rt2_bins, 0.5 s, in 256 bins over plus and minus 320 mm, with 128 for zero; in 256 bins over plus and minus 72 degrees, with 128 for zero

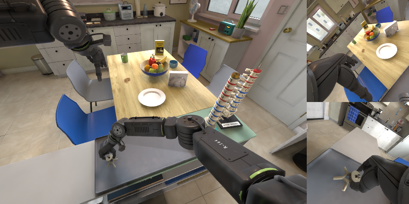R 406 174 40, -21 -3 -98, -6 100 -2, 16, tips 12 19 104, 12 58 105, 5 38 53, -8 35 47, -18 35 43. L 556 121 435, 0 0 -100, -100 0 0, 81, tips 13 10 103, 18 -89 104, 3 -90 105, -11 -90 102, -24 -88 86. Base. Head -8 44. Camera 136 -10 663, 71 -10 -70, -14 -99 0

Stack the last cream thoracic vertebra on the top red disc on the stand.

0 118 118 129 119 132 93 253 128 128 128 128 128 128 128 128 128 128 128 128 128 128 128 128 128 128 128 128 128 0 128 128 128 128 128 128 128 128 128 128 128 128 128 128 128 128 128 128 128 128
